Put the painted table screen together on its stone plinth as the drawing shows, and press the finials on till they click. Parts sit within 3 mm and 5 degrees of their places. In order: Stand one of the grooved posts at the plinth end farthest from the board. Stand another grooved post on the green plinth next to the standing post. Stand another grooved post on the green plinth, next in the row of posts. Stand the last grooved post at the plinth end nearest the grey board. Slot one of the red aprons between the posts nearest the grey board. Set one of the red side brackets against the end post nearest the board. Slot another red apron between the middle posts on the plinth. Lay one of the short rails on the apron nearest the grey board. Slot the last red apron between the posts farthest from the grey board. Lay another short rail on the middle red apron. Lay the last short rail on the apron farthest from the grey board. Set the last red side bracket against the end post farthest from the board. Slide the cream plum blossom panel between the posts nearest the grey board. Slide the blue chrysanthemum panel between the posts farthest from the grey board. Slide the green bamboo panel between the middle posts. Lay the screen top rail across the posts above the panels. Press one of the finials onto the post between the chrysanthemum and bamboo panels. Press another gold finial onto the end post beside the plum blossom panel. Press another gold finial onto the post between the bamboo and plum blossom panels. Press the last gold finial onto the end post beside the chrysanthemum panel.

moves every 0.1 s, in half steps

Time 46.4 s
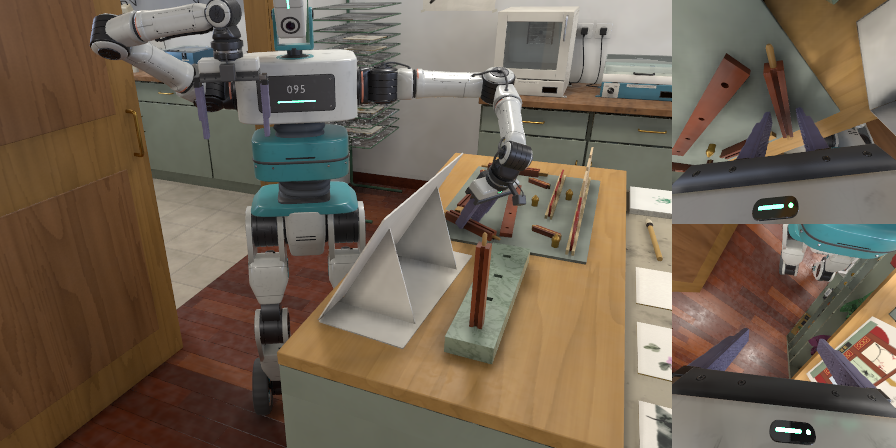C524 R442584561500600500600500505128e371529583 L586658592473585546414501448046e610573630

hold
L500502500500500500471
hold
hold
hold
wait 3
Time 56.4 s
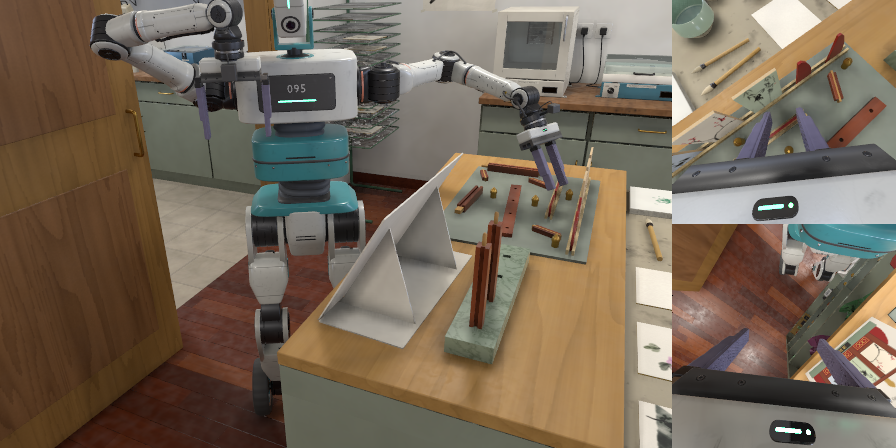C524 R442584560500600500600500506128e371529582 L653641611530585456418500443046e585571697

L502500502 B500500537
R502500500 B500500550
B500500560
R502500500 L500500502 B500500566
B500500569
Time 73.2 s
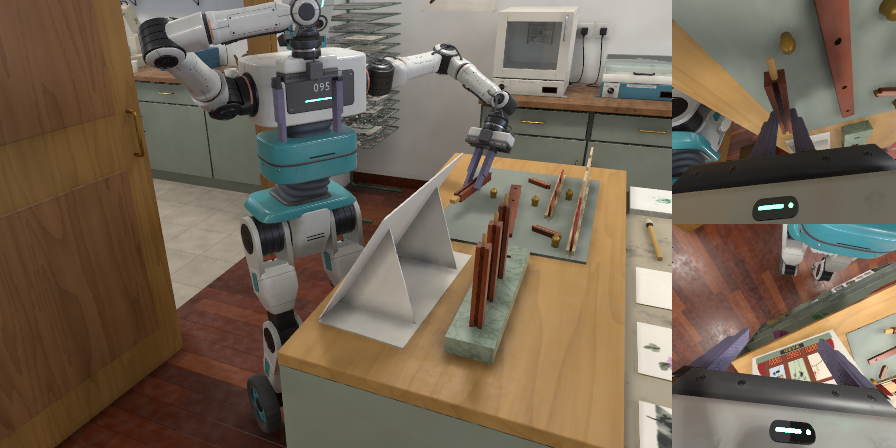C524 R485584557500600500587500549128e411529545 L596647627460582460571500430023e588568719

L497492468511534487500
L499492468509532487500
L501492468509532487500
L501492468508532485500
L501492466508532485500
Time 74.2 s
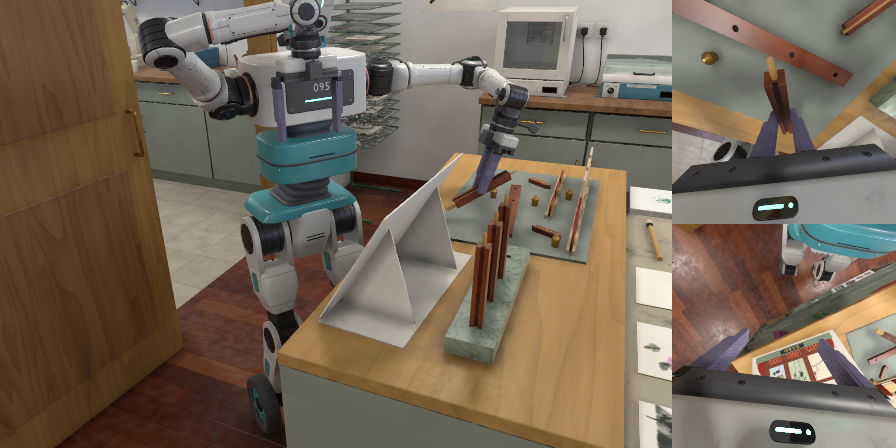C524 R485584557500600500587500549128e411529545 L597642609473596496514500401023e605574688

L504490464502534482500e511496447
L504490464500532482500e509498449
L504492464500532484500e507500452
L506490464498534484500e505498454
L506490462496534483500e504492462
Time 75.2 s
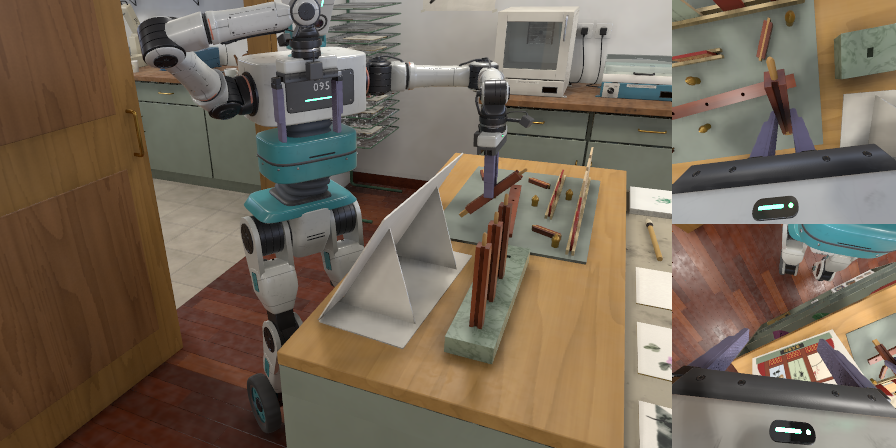C524 R485584557500600500587500549128e411529545 L600637588505600497452500412023e608573665

L504488458491532487500
L504488458489534487500
L502488458487534487500
L502488458487532487500
L500488456487532487500
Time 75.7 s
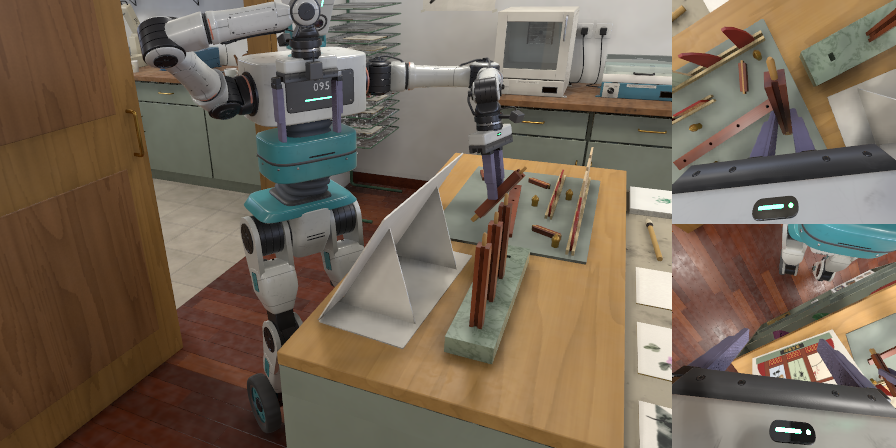C524 R485584557500600500587500549128e411529545 L601634577515598484427500432023e608572661

L500488456487534489500
L500488458487534491500
L500488458485532490500
L500488458485532492500
L498488458485534492500
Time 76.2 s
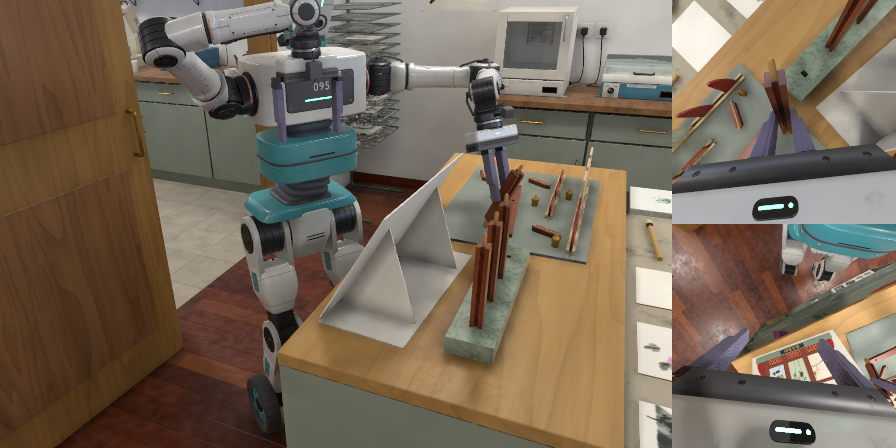C524 R485584557500600500587500549128e411529544 L601630564515593466409500459023e608573660

L498488456482534494500
L498488458482532494500
L496488457482532496500
L496486457482534496500e500500502
L496486457484534498500e500502500
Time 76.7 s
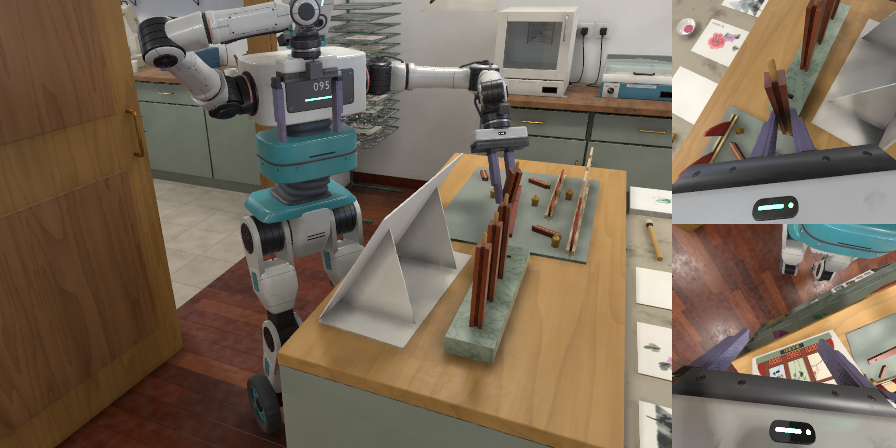C524 R485584557500600500587500549128e411529544 L600627552505585448400500490023e608574662

L494486457482534498500e500504500
L492488459482534500500
L494486459482532502500
L494486459484532502500
L492486461484534502500
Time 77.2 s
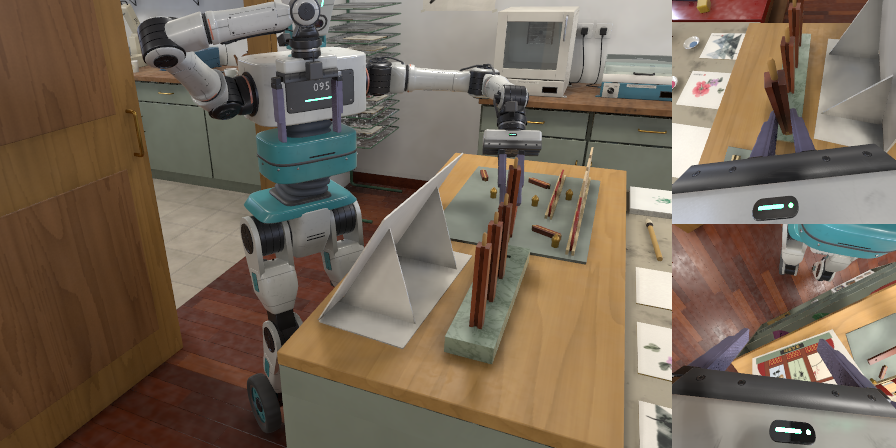C524 R485584557500600500587500549128e411529545 L598623541485576436402500522023e607576659

L492486461483534504500
L493488465485530505500
L495490473488522503500
L496494483492516501500
L497494490494510501500
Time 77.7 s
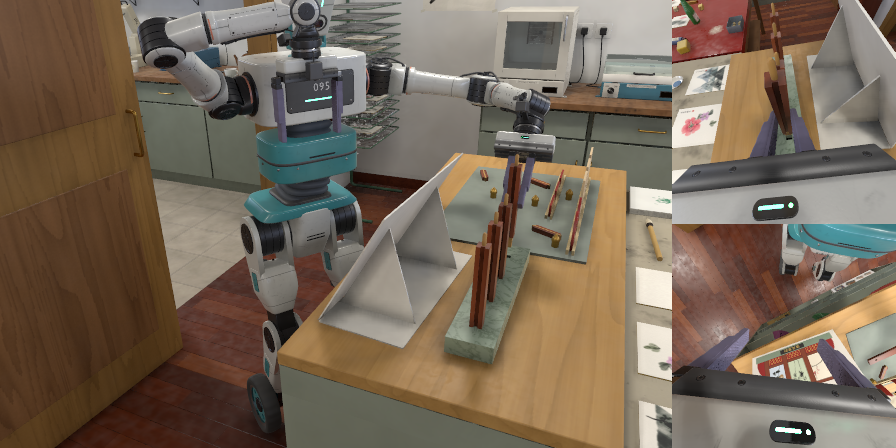C524 R485584557500600500587500549128e411529545 L597621533468568434410500543023e606581652

hold
L500500498500502500500
hold
hold
hold
hold
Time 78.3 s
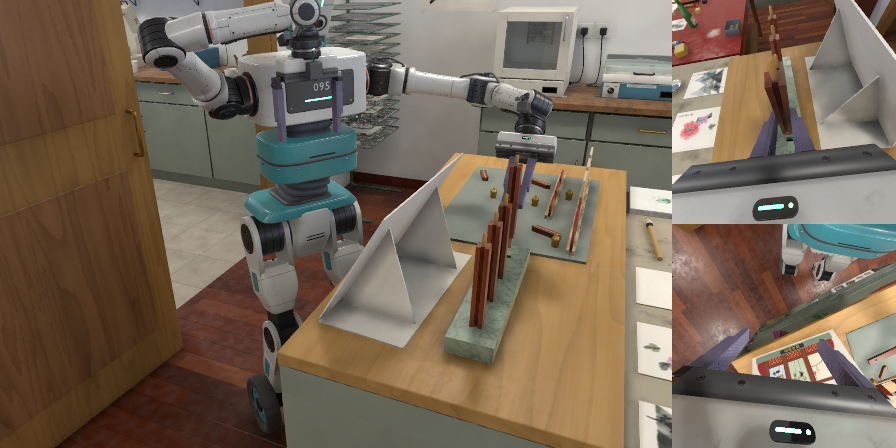C524 R485584557500600500587500549128e411529545 L596621533467567434410500545023e606581651

L503512508
L507526513
L505532511
L502528504
L500522500
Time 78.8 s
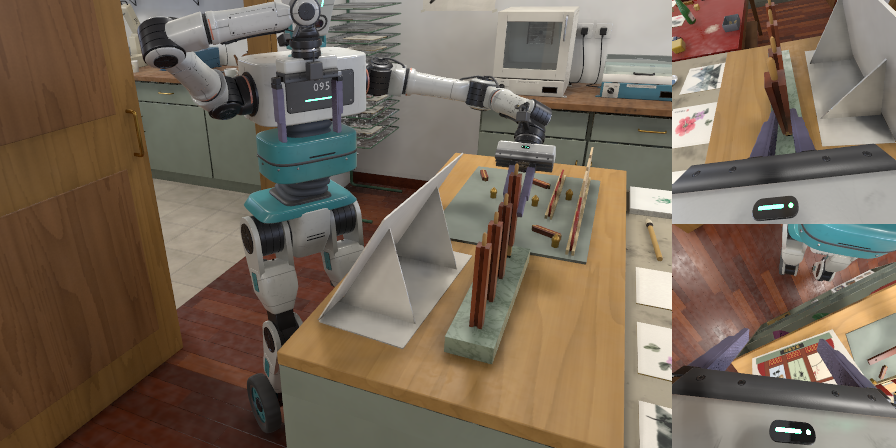C524 R485584557500600500587500549128e411529545 L597627535467567434410500544023e606583653

L500516500
L500514500
L500512500
L500510500
hold
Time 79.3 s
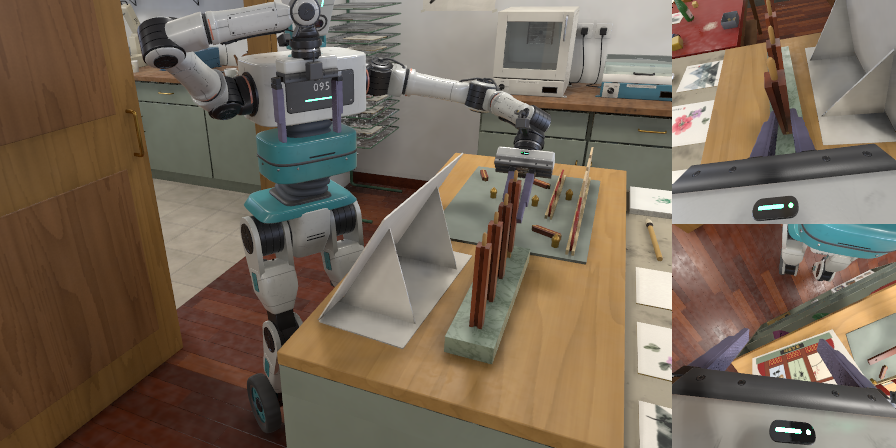C524 R485584557500600500587500549128e411529545 L597630535467567434410500545023e605585653

hold
L500516500
L500530500500500500517
L500528500
L500514500
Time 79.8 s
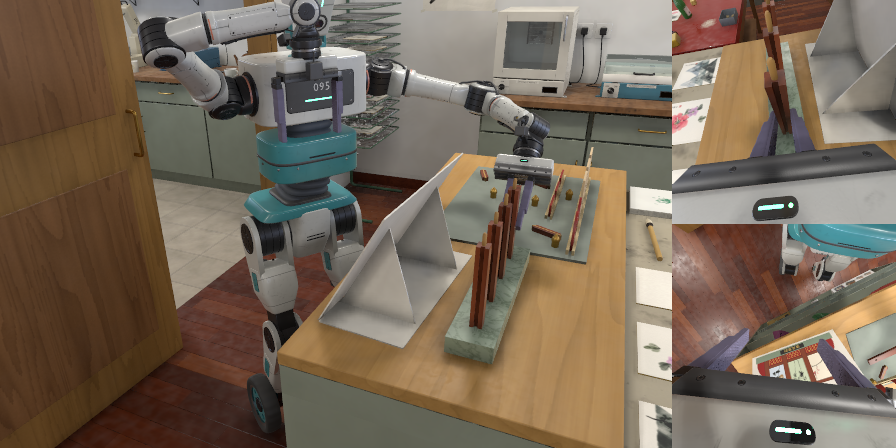C524 R485584557500600500587500549128e411529545 L597635535467567434410500545023e605587653

hold
hold
hold
hold
hold
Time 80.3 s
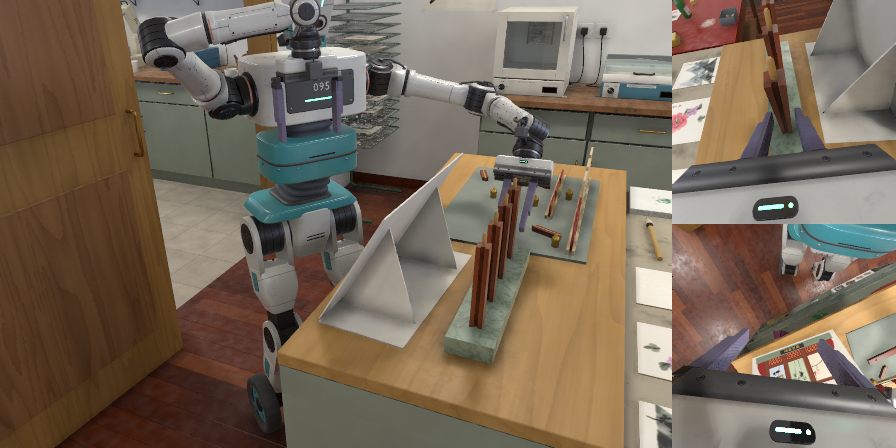C524 R485584557500600500587500549128e411529545 L597636535467567434410500545040e605587653

hold
L514476523
L527452551500500500482
L539448570502500498500
L548462579508500497500
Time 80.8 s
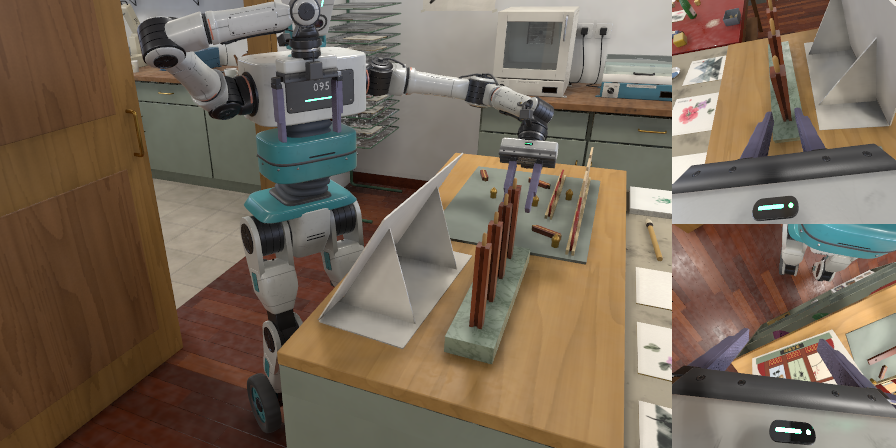C524 R485584557500600500587500549128e411529545 L604627547468568434410500544038e607583662

L556488582515502493500
L562514585521502490500
L566524587523500490500
L565524589523500490500
L563524589523500488500
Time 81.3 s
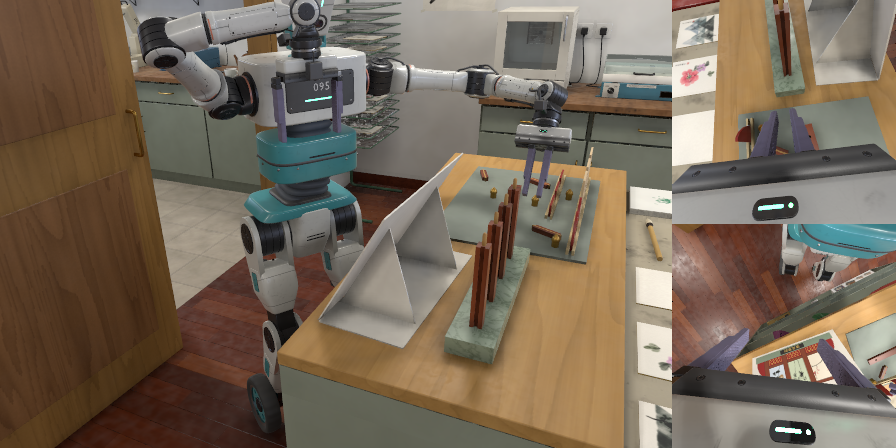C524 R485584557500600500587500549128e411529545 L621630571475582449410500545022e607579673

L563524589523500488500
L563522591523500488500
L561522591521500488500e500484522
L561522591521500490500
L559520592523500490500
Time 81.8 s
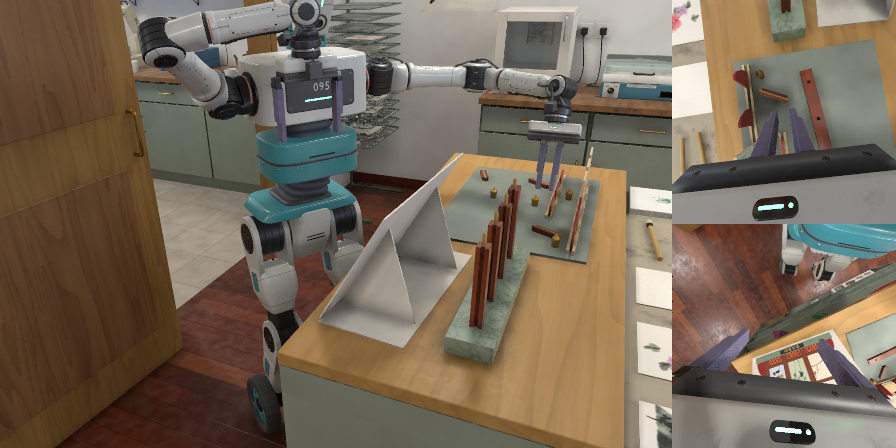C524 R484584557500600500587500549128e411529545 L639636596484593467410500545022e607576679

L557522594523500488500
L559520594521500488500
L559520594521500490500
L559520594521498490500
L555520592521500488500
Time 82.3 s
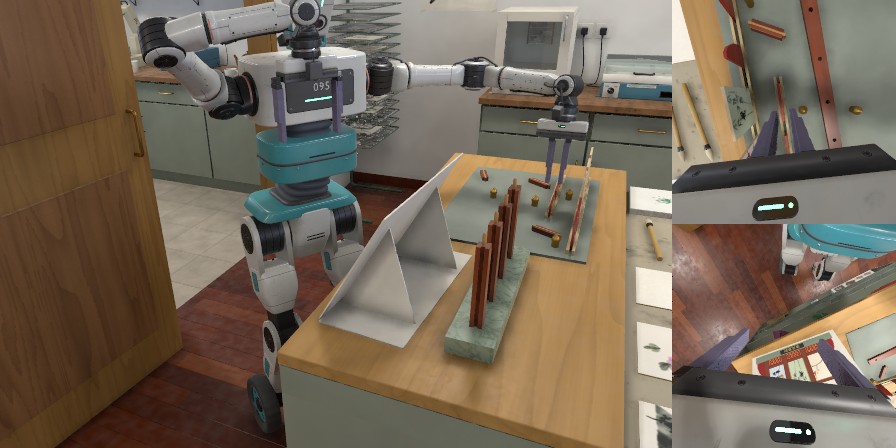C524 R485584557500600500587500549128e411529545 L655642622493599487410500544022e606575684

L551518590521500490500
L543514575517500492500
L533510554513500493500
L521506534509500495500
L510502519
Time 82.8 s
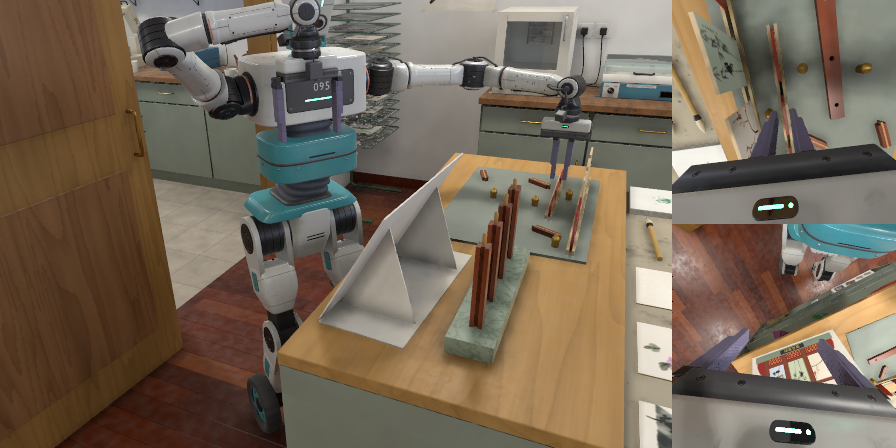C524 R485584557500600500587500549128e411529545 L664645638499600499410500544022e606575686

L505502509502500498500
L504500504
hold
L500500500
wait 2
L500520498500502500496
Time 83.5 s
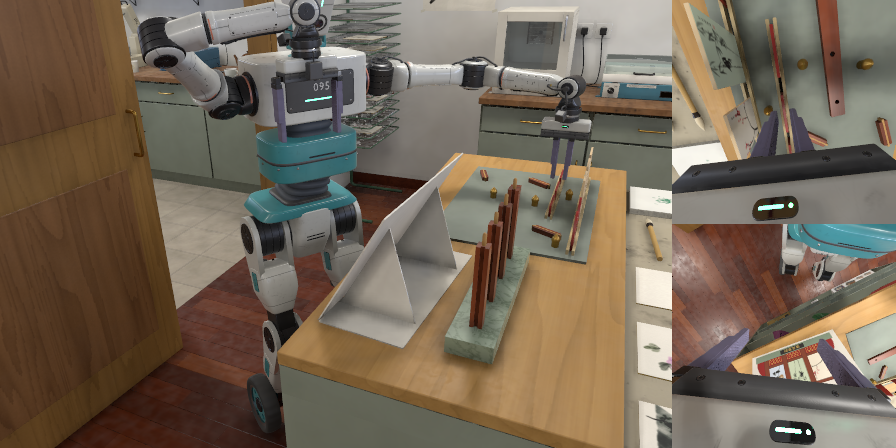C524 R485584557500600500587500549128e411529545 L664645639500600499410500544022e606575686

L500540498
L500546498
L500540498
L500526500502500500482
L500512500
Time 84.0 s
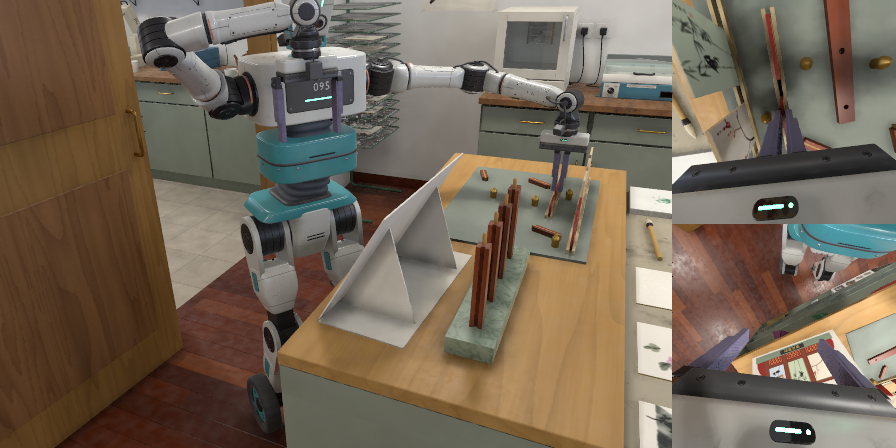C524 R485584557500600500587500549128e411529545 L664655639500600500411500545005e606577684

hold
hold
hold
L500468500
L496430496500498500500
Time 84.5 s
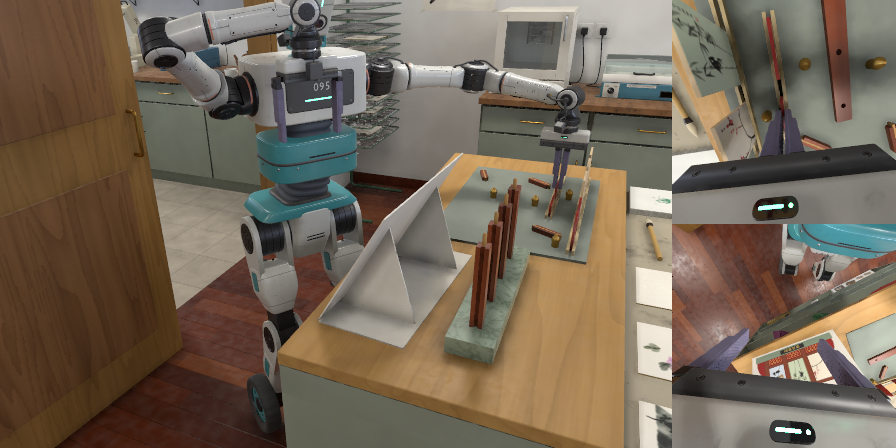C524 R485584557500600500587500549128e411529545 L664650638500600500411499545005e606577685

L476412478498488498500
L456416461500480500500
L446418454502478500500
L444418456500478502500
L444416460500482502500
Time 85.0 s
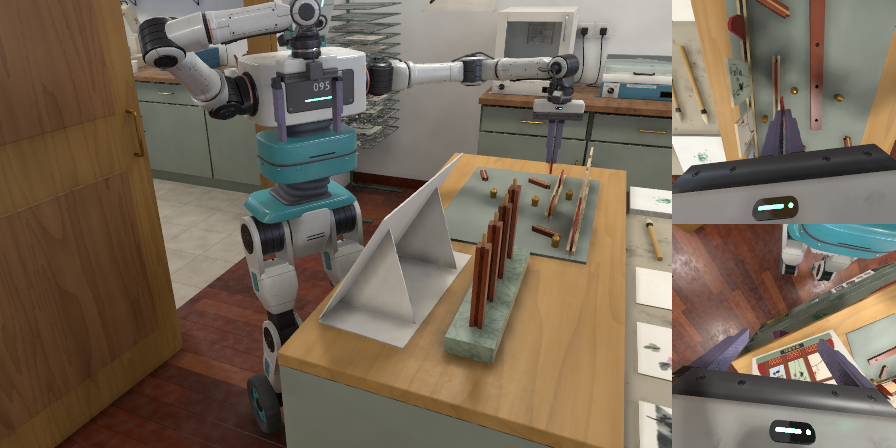C524 R485584557500600500587500549128e411529544 L652627628501600500404501528005e606572687

Re502500500 L443414462500484502500e503480486
L445412466500486502500
L449412469500488502500
L453418469500490502500
L457424466500492500500e503466468
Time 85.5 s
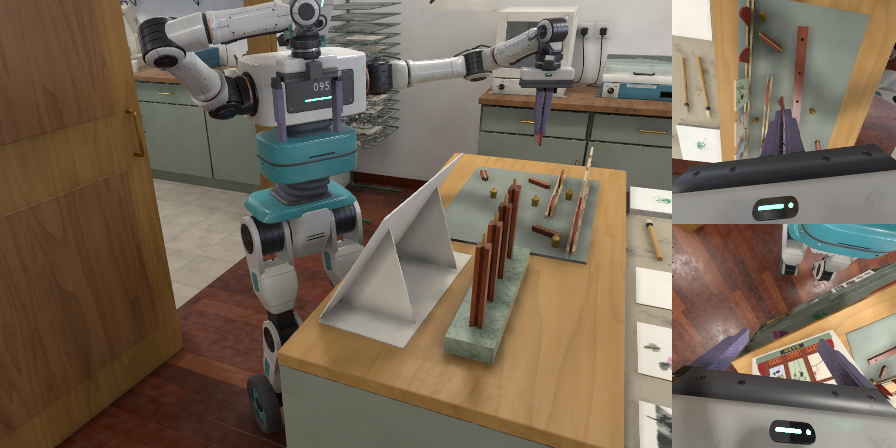C524 R485584557500600500587500549128e411529545 L637603619500600500401500516005e607567681

L463430452500490500500e500446462
L468432435500486500500e497438445
L482448416500486500500e493436427
L500474401500486500500e489440408
L515494407500486500500e483458414
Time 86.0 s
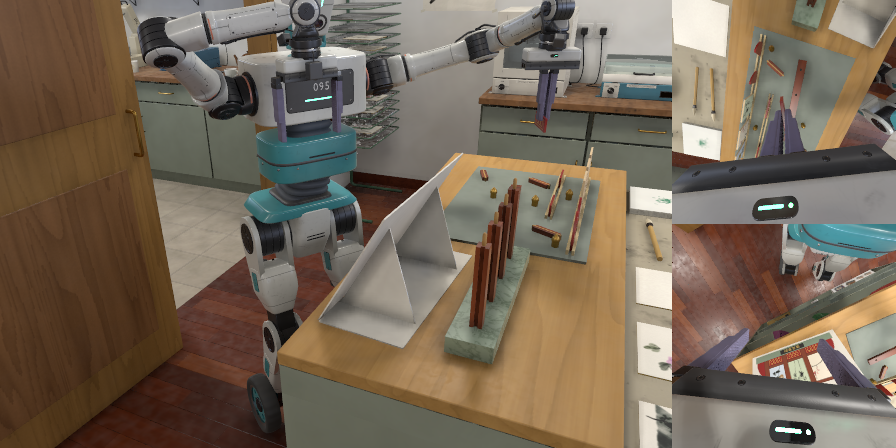C524 R484584557500600500587500549128e411529545 L633590597499600501400499504005e605551663

L522506424498488500500
L517510451
L508508481498498498500
hold
hold
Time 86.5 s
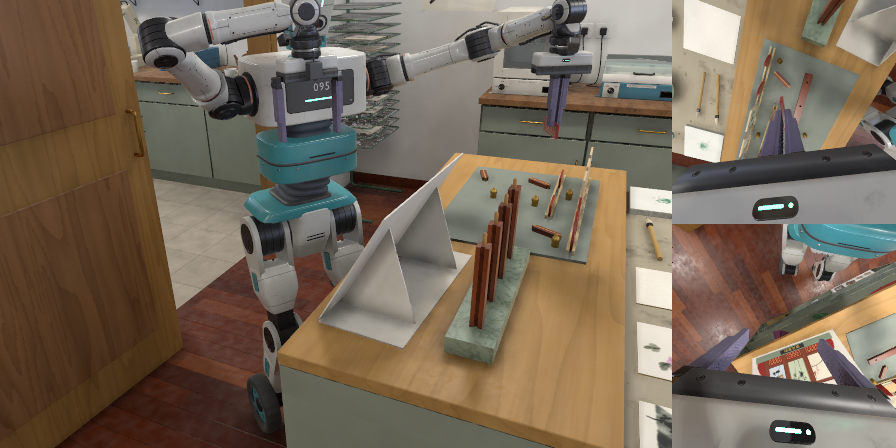C524 R485584557500600500587500549128e411529545 L635591589500600500400500499005e603548652

hold
B500500495
B500500484
B500500469
L496500496 B500500455
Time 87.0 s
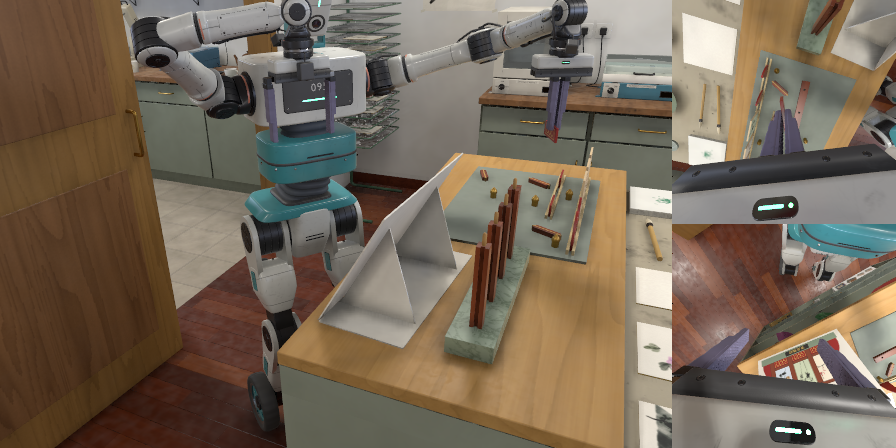C524 R478584556500600500590500543128e406529548 L631591578500600500400500506005e603548646

B500500444
R498500500 B500500436
B500500431
R498500500 B500500430
R498500500 L500498498 B500500433
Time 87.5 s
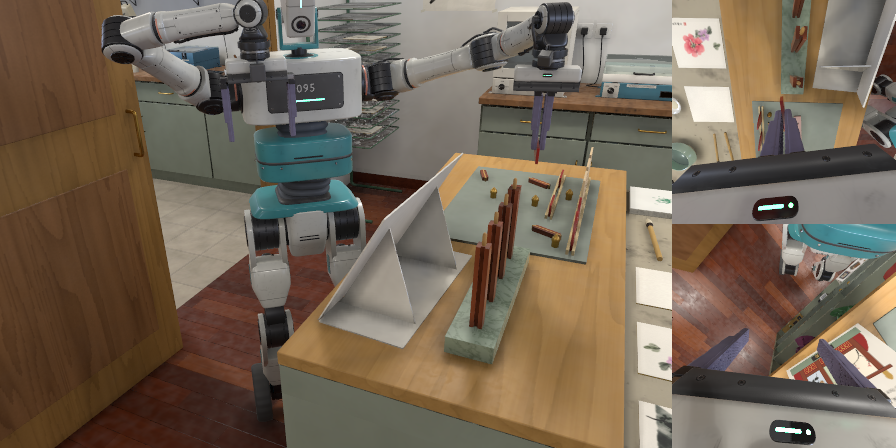C524 R454584557500600500598500519128e383529567 L608591540500600500405500531005e598548613

B500500440
L500500500 B500500450
L502500502 B500500463
R502500500 B500500477
R504500500 L504500502
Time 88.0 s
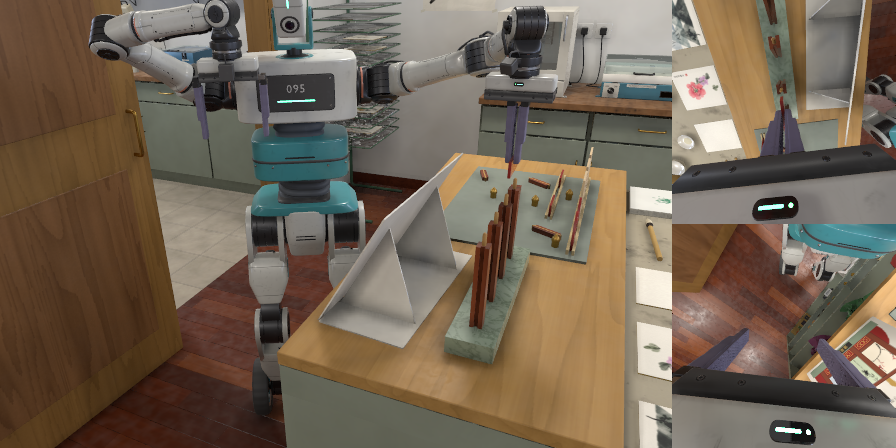C524 R441584561500600500600500504128e370529583 L590591521500600500410500545005e590548592

hold
hold
hold
hold
L498514500
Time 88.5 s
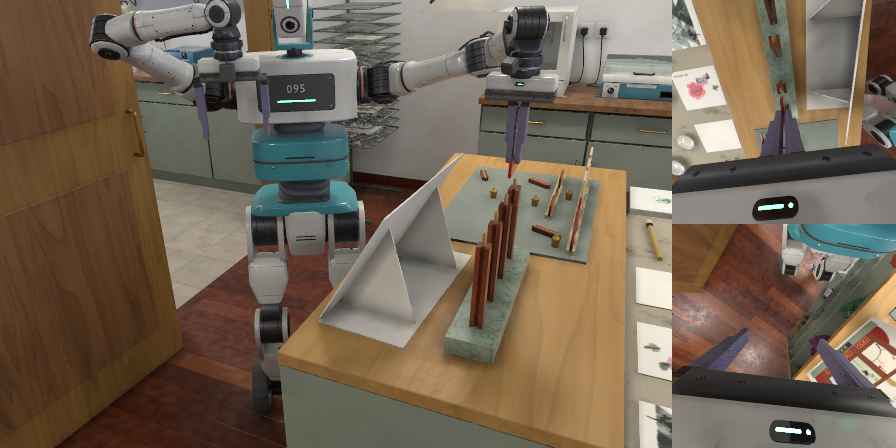C524 R442584561500600500600500505128e371529583 L591591521500600500410500544005e590548593

L498528498
L500526498
L500514500
L498506500
L498502500500502500500
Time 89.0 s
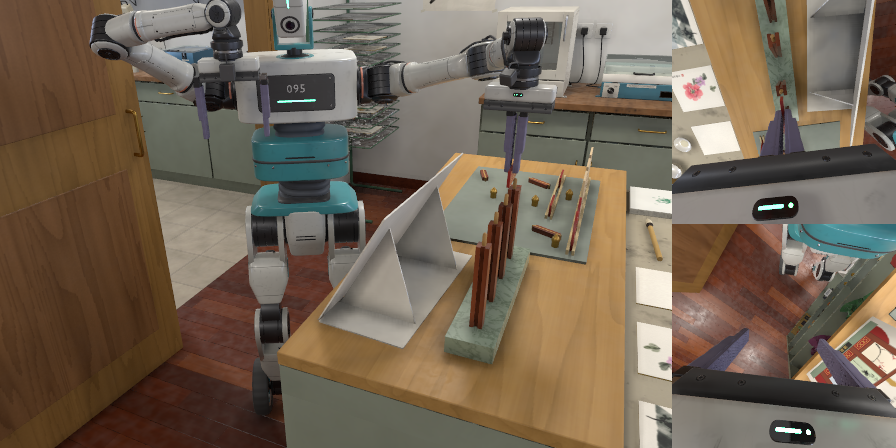C524 R442584561500600500600500505128e371529583 L590596521500600500410500544005e591551593

hold
hold
hold
L502516500
L502532500
L504536502
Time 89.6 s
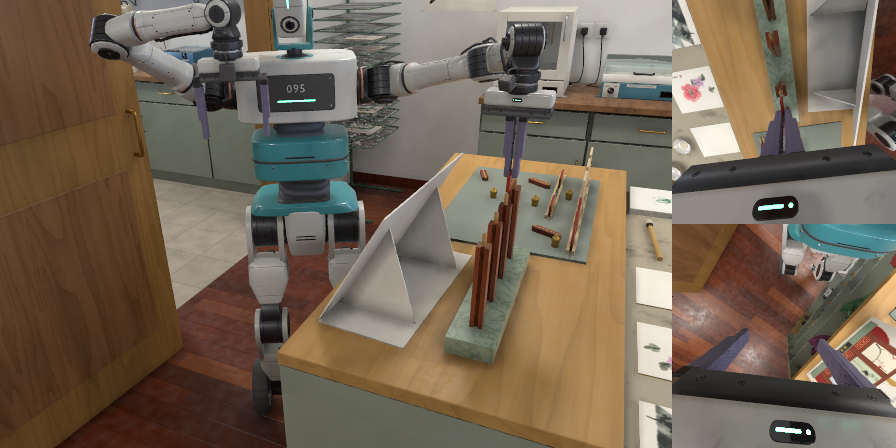C524 R442584561500600500600500505128e371529583 L590600521500600500411500545005e592552594

L502532500
L500524500
L500516500
L500512500
L500512500
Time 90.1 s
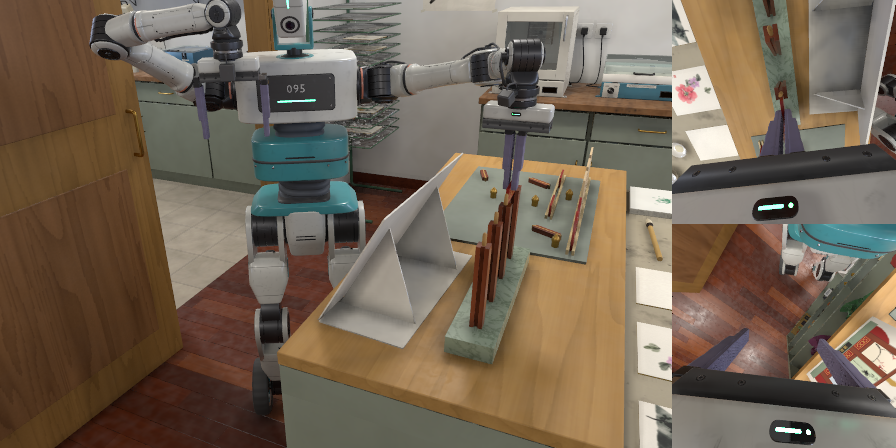C524 R442584561500600500600500505128e371529583 L591606521500600500411500545005e594555595

L500508500
hold
hold
L500530500
L500564500
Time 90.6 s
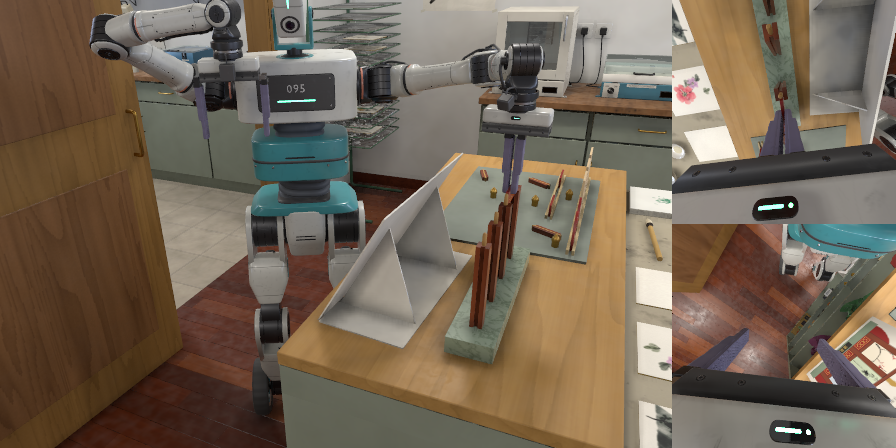C524 R442584561500600500600500505128e371529583 L591609521500600500411500545005e595556595

L502578500
L502576500
L500574500
L498574500
L500576500
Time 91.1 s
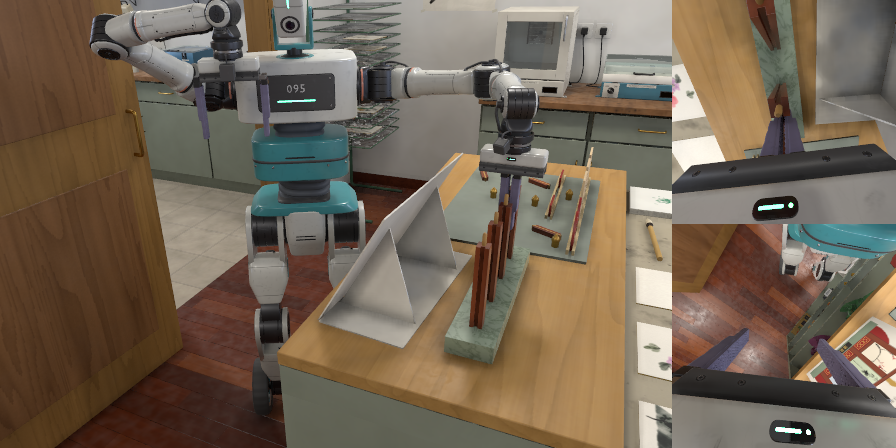C524 R442584561500600500600500505128e371529583 L591631521500600500411500545005e597564596

L502576500
L500568500e500514500
L500556498498500500517e500512500
L500534498
L502516500
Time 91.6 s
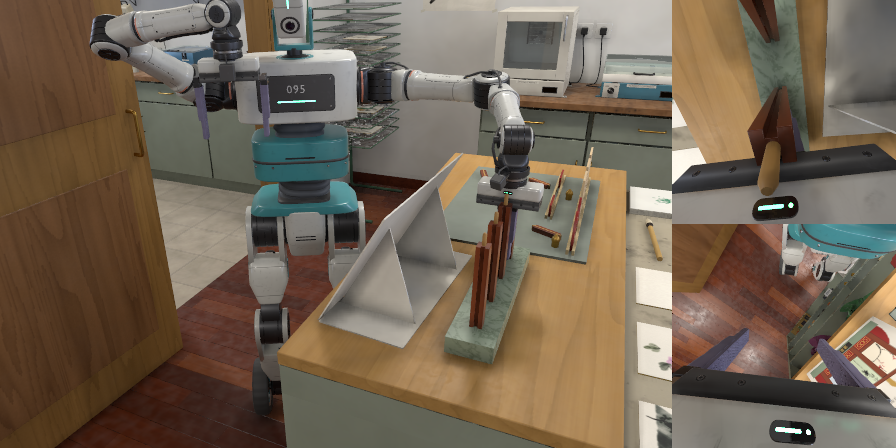C524 R442584561500600500600500505128e371530583 L591647521500600500411500545005e597569596

L500504500
hold
L500502500
hold
hold
hold
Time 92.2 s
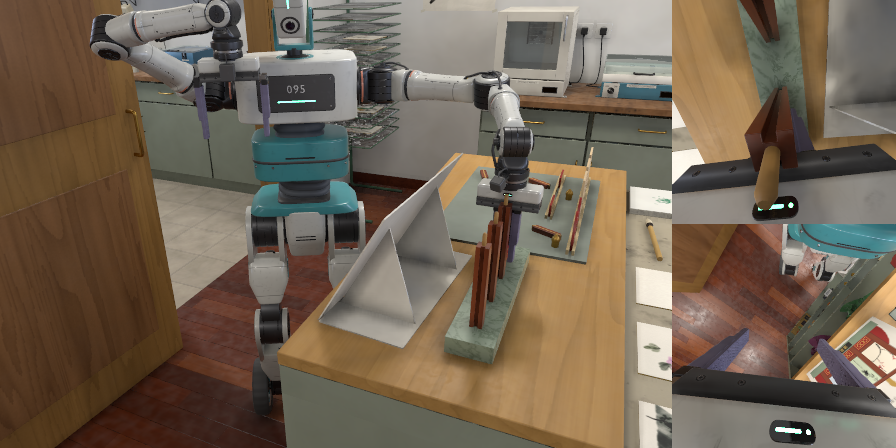C524 R442584561500600500600500505128e371530583 L591648521500600499411500545022e597570596

L500462500
L500422500500500500506
L500402500
L502396500
L506394501502500500500
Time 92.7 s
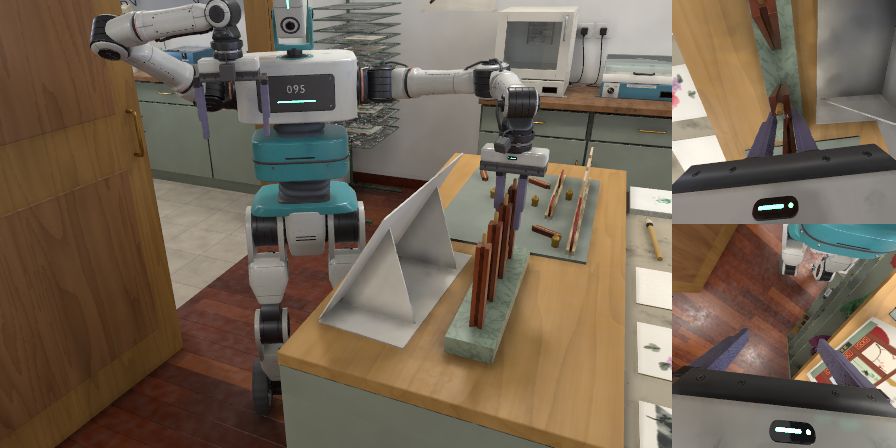C524 R442584561500600500600500505128e371530583 L591625521500600499411500545028e597563597

L512396503
L523400506502500498500
L539410512
L564446519504500498500
L588488527506500497500
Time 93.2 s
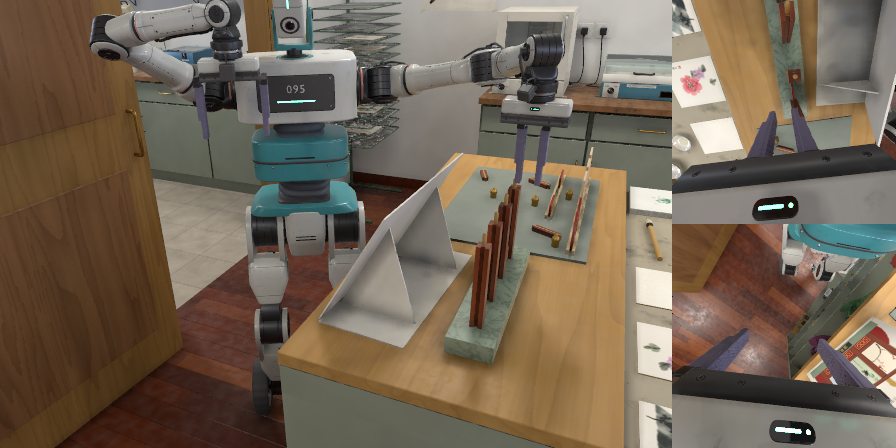C524 R441584561500600500600500505128e371530583 L603604525501600502411500545028e595555596

L595520534506500497500e511502515
L592534541506500497500
L590538549504500496500
L585540555504500496500
L578540562506500497500
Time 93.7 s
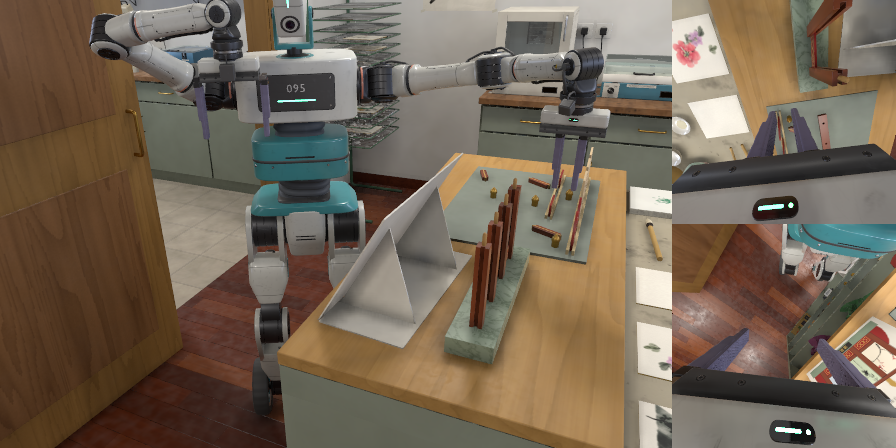C524 R442584561500600500600500505128e371529583 L628613538503600507411500545028e599558602

L574540568506500497500
L569540573504500496500
L565538577504500496500
L558538580504500496500
L554538584506500497500
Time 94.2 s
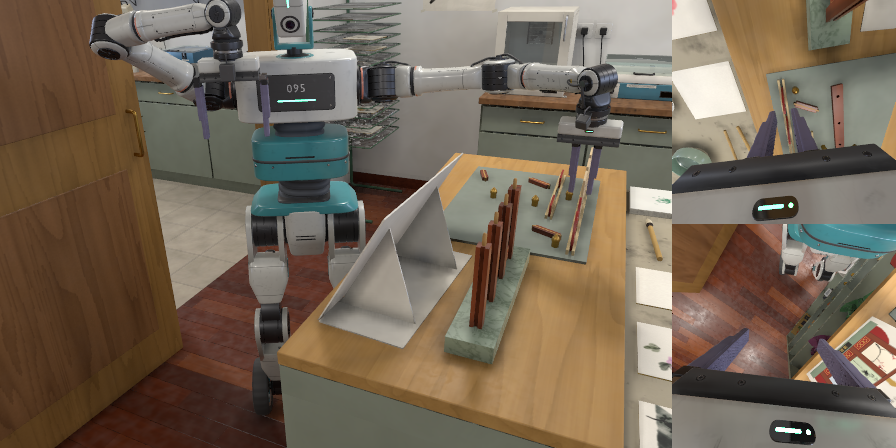C524 R442584561500600500600500505128e371529583 L646624559506599512411500545028e606564616

L550536587506500497500
L546534585504500496500
L537528572504500498500
L525522553504500498500
L515512532
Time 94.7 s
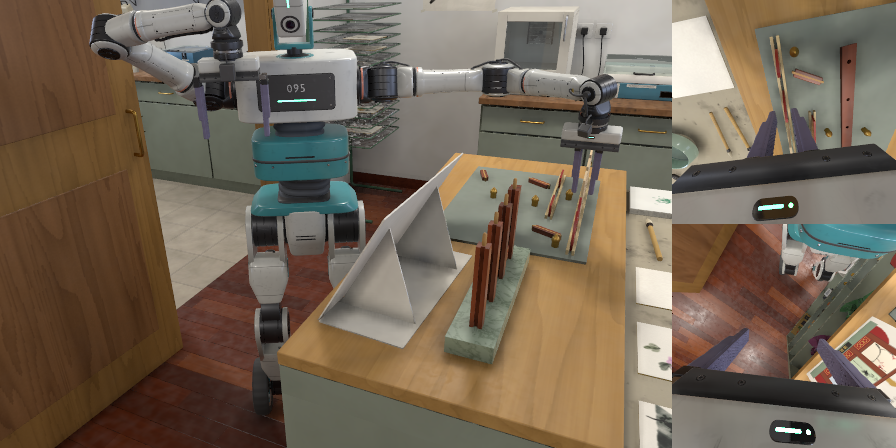C524 R442584561500600500600500505128e371529583 L656632578508598516411500545028e610569630

L508506519
L503504510
hold
hold
L500500500
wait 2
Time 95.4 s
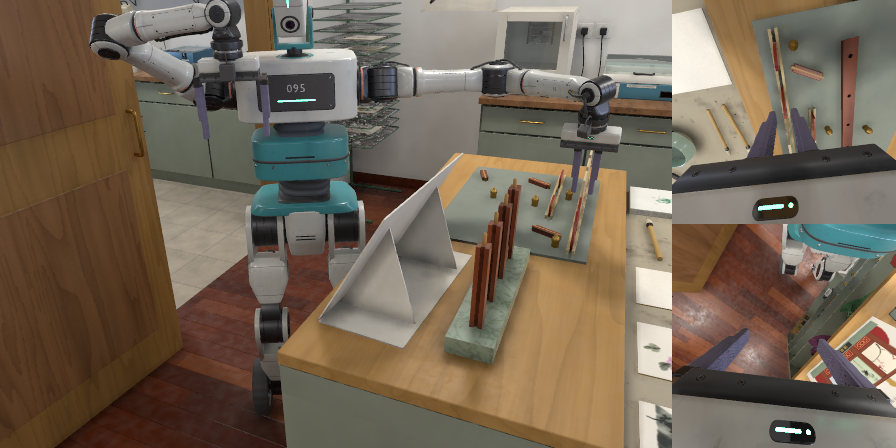C524 R442584561500600500600500505128e371529583 L656632580508598516411500545028e610569633

L500528502
L502554502500500502500
L502562502
L500554500500500500472
L500534500
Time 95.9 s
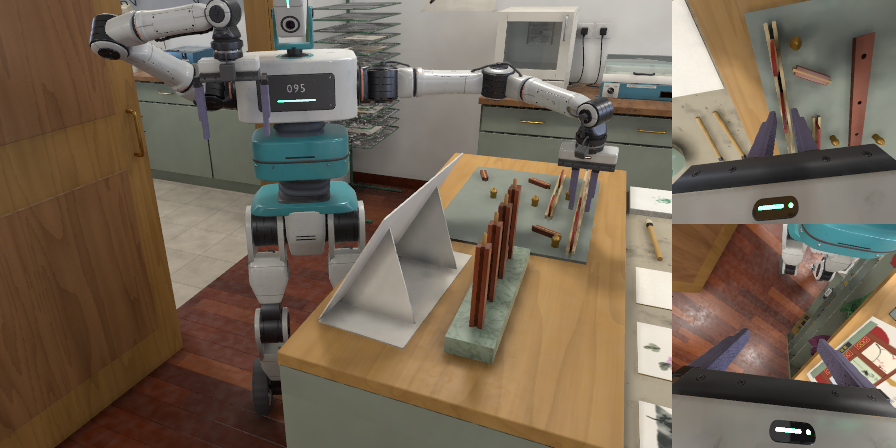C524 R442584561500600500600500505128e371529583 L656646581508598516411500545028e610571632

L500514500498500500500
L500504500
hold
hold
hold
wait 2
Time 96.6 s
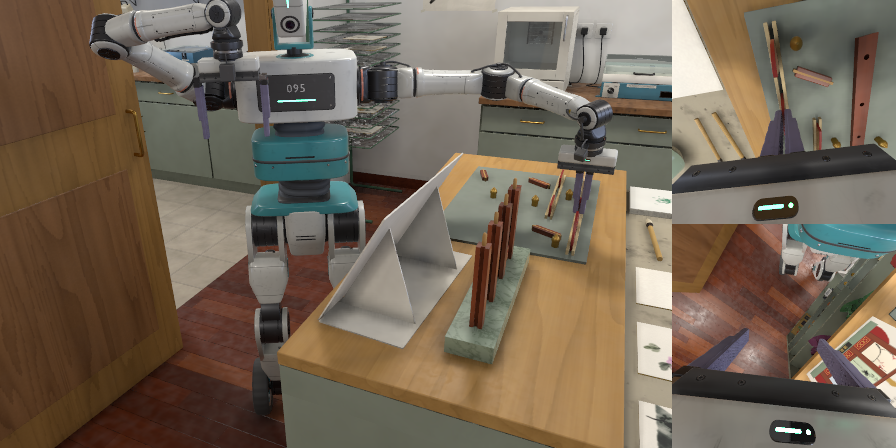C524 R442584561500600500600500505128e371529583 L656647581508599515411500545005e610571632

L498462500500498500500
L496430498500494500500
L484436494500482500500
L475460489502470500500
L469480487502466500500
